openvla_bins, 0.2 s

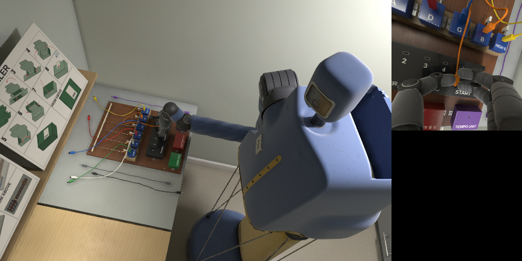R -204 -21 1785, -30 31 90, -1 -95 32, 3, tips 0 -14 158, 15 10 159, -15 13 161. Base. Camera 1557, 12 -54 -83

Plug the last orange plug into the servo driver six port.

129 130 128 118 137 125 0 128 128 128 128 128 128 128 128 128 128 128 128
